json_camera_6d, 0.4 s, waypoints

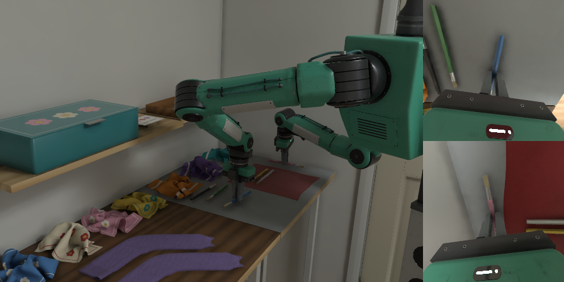R 324 90 1970, 6 89 44, -44 42 -79, 10. L 94 199 1603, -2 96 29, 79 20 -58, 10. Base. Camera 689, 3 -95 -30
{"right": {"position": [0.324, 0.090, 1.970], "rotation": [0.895, 0.144, -0.421, -0.441, 0.422, -0.792], "gripper": 0.010}, "left": {"position": [0.094, 0.199, 1.603], "rotation": [0.614, -0.215, 0.760, 0.789, 0.197, -0.582], "gripper": 0.010}, "base": [0.000, 0.000, 0.000]}

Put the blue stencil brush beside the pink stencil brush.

{"right": {"position": [0.305, 0.074, 1.935], "rotation": [0.965, 0.099, -0.244, -0.262, 0.444, -0.857], "gripper": 0.000}, "left": {"position": [0.100, 0.170, 1.611], "rotation": [0.611, -0.216, 0.762, 0.791, 0.196, -0.579], "gripper": 0.000}, "base": [0.000, 0.000, 0.000]}
